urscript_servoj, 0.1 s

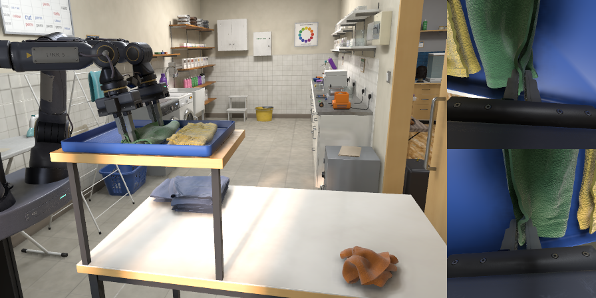R joints -12 33 19 70 -34 80 -57, 548 -94 1195, 19 0 -98, 98 1 19, 11. L joints -54 41 -58 71 13 74 -87, 546 105 1198, 20 0 -98, -98 -1 -20, 8. Torso joints 589. Base. Camera 1023 -952 1415, -23 94 -27, 97 23 -3
servoj([-0.2134, 0.5758, 0.3390, 1.2257, -0.5952, 1.3916, -0.9966]) # right
rq_move(229) # right
servoj([-0.9511, 0.7114, -1.0064, 1.2474, 0.2294, 1.2884, -1.5146]) # left
rq_move(236) # left
set_torso([0.589])
set_base([0.000, 0.000, 0.0000])

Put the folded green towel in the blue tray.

servoj([-0.2084, 0.5884, 0.3402, 1.2114, -0.5853, 1.4077, -1.0087]) # right
rq_move(235) # right
servoj([-0.9295, 0.7235, -0.9952, 1.2313, 0.2386, 1.3118, -1.5190]) # left
rq_move(238) # left
